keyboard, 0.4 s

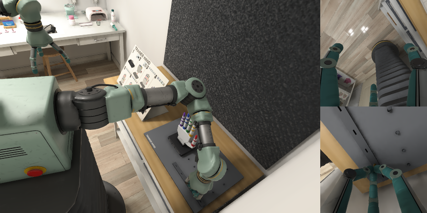R 232 776 263, 0 100 0, 88 0 -47, 0, tips 0 -7 145, 7 4 146, -6 3 146. L -469 484 709, 0 100 0, 96 0 27, 142, tips 0 82 147, 71 -41 147, -71 -41 147. Base. Camera 820, 8 71 70, 99 -11 0

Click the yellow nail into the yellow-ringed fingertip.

R> r31 w6
